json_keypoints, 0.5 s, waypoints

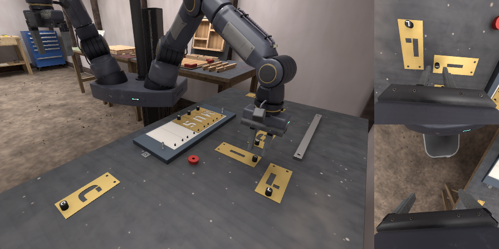R 382 -98 279, 0 0 -100, 0 100 0, 110. L 435 602 47, 0 -1 -100, -40 -92 0, 30. Base. Camera 920 524 372, -84 -24 -48, -27 96 0
{"right": {"points": [381.9, -97.6, 399.4, 381.8, -162.8, 279.5, 381.8, -32.8, 279.4]}, "left": {"points": [435.1, 602.5, 166.8, 425.3, 578.9, 46.9, 445.3, 624.7, 46.7]}, "base": [0.0, 0.0, 0.000]}

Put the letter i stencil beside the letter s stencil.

{"right": {"points": [381.8, -97.8, 399.4, 381.8, -162.8, 279.5, 381.8, -32.8, 279.4]}, "left": {"points": [435.9, 600.2, 136.5, 425.8, 577.0, 16.6, 445.5, 622.8, 16.4]}, "base": [0.0, 0.1, 0.000]}
